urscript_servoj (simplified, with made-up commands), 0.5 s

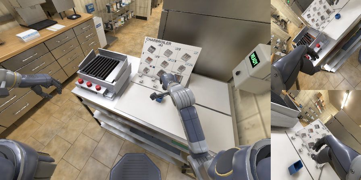R joints 47 16 -61 122 -5 -71 12, 508 -165 182, 42 -8 -90, 90 11 41, 14, tips 15 33 125, 23 61 125, 7 61 125, -10 40 66, -22 39 59. L joints 83 60 -50 96 85 -100 -38, 405 401 236, 0 -1 -100, -76 65 -1, 25, tips 15 -27 125, 24 -66 126, 7 -67 125, -10 -40 66, -21 -39 60. Torso joints 672. Base. Head 0 52. Camera 108 1 647, 61 0 -79, 0 -100 0
right: servoj([0.8225, 0.2806, -1.0731, 2.1338, -0.0869, -1.2313, 0.2143])
right: rq_move(219)
right: set_thumb([0.015, 0.033, 0.125])
right: set_index([0.023, 0.061, 0.125])
right: set_middle([0.007, 0.061, 0.125])
right: set_ring([-0.010, 0.040, 0.066])
right: set_little([-0.022, 0.039, 0.059])
left: servoj([1.4515, 1.0511, -0.8712, 1.6742, 1.4881, -1.7504, -0.6667])
left: rq_move(190)
left: set_thumb([0.015, -0.027, 0.125])
left: set_index([0.024, -0.066, 0.126])
left: set_middle([0.007, -0.067, 0.125])
left: set_ring([-0.010, -0.040, 0.066])
left: set_little([-0.021, -0.039, 0.060])
set_torso([0.672])
set_base([0.000, 0.000, 0.0000])
set_head([-0.0004, 0.9077])

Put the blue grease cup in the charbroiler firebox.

right: servoj([1.0720, 0.4831, -1.0277, 1.9476, 0.8633, -1.1201, -0.4276])
right: set_middle([0.007, 0.062, 0.125])
right: set_little([-0.021, 0.039, 0.059])
left: servoj([1.4516, 1.0503, -0.8719, 1.6745, 1.4872, -1.7499, -0.6671])
left: rq_move(188)
left: set_little([-0.022, -0.039, 0.059])
set_base([0.000, 0.000, -0.0001])
